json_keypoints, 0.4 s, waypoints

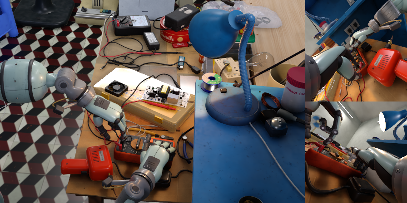R 662 20 36, 67 27 -69, 66 22 72, 0, tips 63 92 85, 23 62 117, 6 63 124, -13 58 118. L 598 150 64, 19 -13 -97, -52 83 -21, 16, tips 15 -25 124, 15 -69 126, 7 -43 74, -10 -40 66. Camera -59 -654 1029, 55 55 -62, 74 -67 6
{"right": {"points": [581.7, -12.8, 119.1, 655.1, 17.5, 28.5, 668.3, 21.9, 42.9], "thumb": [62.6, 92.1, 84.8], "index": [23.3, 61.9, 117.0], "middle": [5.6, 62.8, 123.7], "ring": [-12.6, 57.6, 117.5]}, "left": {"points": [575.1, 165.3, 180.4, 588.5, 165.3, 59.7, 607.3, 135.1, 67.3], "thumb": [14.9, -24.7, 124.5], "index": [15.2, -68.9, 125.6], "middle": [6.6, -43.4, 73.9], "ring": [-9.7, -40.4, 66.0]}}

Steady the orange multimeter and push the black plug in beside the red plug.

{"right": {"points": [582.9, -13.2, 115.4, 655.5, 17.0, 24.2, 668.9, 21.4, 38.5], "thumb": [63.6, 91.1, 84.8], "index": [23.3, 62.0, 117.0], "middle": [5.5, 59.8, 122.3], "ring": [-12.5, 56.3, 117.2]}, "left": {"points": [575.9, 165.5, 173.7, 588.2, 166.2, 53.1, 606.8, 136.6, 60.1], "thumb": [14.7, -24.8, 124.5], "index": [15.7, -66.3, 125.4], "middle": [6.5, -43.4, 74.1], "ring": [-9.7, -40.4, 66.1]}}
